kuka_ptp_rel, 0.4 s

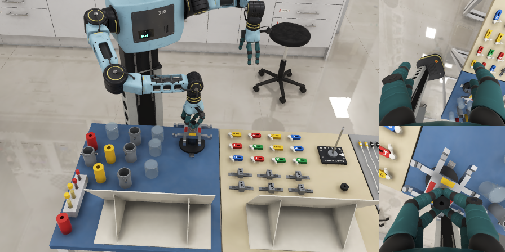R joints 66 9 -86 82 67 -87 164, 443 28 131, -1 0 -100, -3 -100 0, 0, tips 20 -5 129, 19 9 130, -19 5 129, -19 -7 130. L joints 126 108 -114 134 -90 105 13, 303 390 305, 0 0 -100, 96 -26 0, 112, tips 19 66 131, 19 -66 131, -19 -66 131, -19 66 131. Torso joints 802. Base. Camera 1479 -557 1226, -64 35 -68, 46 89 2

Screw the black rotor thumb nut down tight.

R: GRIP(13.2)
R: SET_thumb({thumb_x 0.4, thumb_y -20.1, thumb_z 5.9})
R: SET_index({index_x 0.0, index_y 22.7, index_z 8.1})
R: SET_middle({middle_x 0.0, middle_y 24.6, middle_z 9.2})
R: SET_ring({ring_x 0.0, ring_y -23.9, ring_z 7.9})
L: PTP_REL {A1 0.00, A2 -0.05, A3 -0.02, A4 -0.01, A5 0.01, A6 -0.01, A7 0.04}
